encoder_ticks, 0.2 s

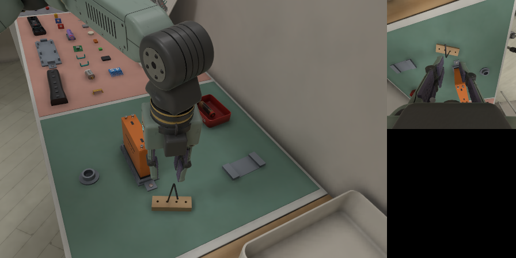R joints -36 111 86 110 72 93 -150, 656 -142 133, 3 12 -99, -97 25 0, 34. Torso joints 599. Base. Camera 499 -463 551, 40 63 -66, 88 -47 9
1641,3309,3026,3298,2872,3101,343,34,599,0,0,2048

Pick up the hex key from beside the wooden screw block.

1666,3311,3033,3288,2875,3098,336,34,599,0,0,2048
